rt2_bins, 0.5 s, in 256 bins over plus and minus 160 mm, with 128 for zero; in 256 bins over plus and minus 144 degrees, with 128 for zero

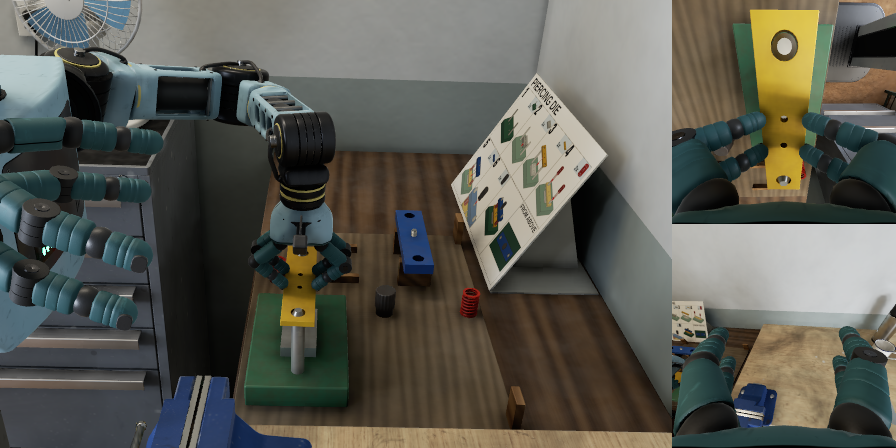R 305 -346 500, 94 16 -29, 16 -99 -4, 112, tips 19 -66 131, 19 66 131, -19 66 131, -19 -66 131. L 390 128 136, -1 -1 -100, -100 0 1, 31, tips 19 23 109, 19 -24 109, -19 -23 110, -19 23 109. Base. Camera 418 -717 704, 2 87 -48, 100 0 3

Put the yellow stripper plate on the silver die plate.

0 128 128 128 128 128 128 0 128 128 128 128 128 128 128 128 128 128 128 128 128 128 88 128 128 128 218 128 128 128 128 128 128 128 128 128 128 128 128 128 128 128
